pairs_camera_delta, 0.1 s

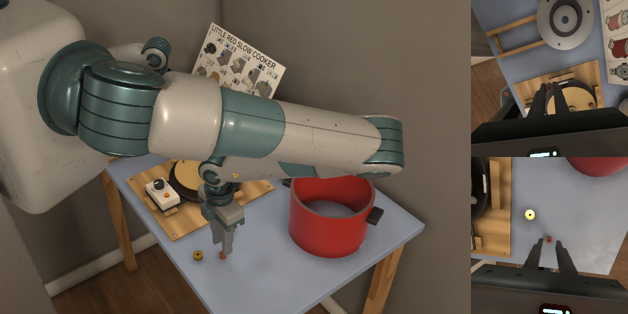R -33 219 1161, 2 77 64, 57 52 -64, 33. L -206 -78 1400, 1 76 65, 90 -29 33, 17. Base. Camera 961, -2 -77 -64

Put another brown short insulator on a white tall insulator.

R: position x=+0 y=+0 z=+0 | L: position x=+42 y=+30 z=-38 rotation rx=-0.2 ry=+0.1 rz=+0.0 grip=-17 | base forward=+0 left=+0 turn_left=+0.0
